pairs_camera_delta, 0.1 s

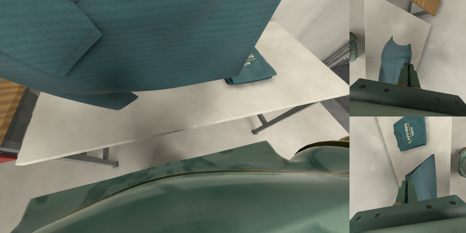R 225 -317 117, -12 -8 99, 19 98 10, 3. L -382 -190 59, -13 -8 99, -19 -98 -11, 3. Base. Camera 515, 0 -44 -90

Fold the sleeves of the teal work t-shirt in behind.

R: position x=+0 y=+0 z=+0 rotation rx=+0.1 ry=+0.0 rz=+0.0 grip=-2 | L: position x=+0 y=+0 z=+0 rotation rx=+0.1 ry=-0.1 rz=+0.0 grip=-2 | base forward=-2 left=+0 turn_left=+0.0
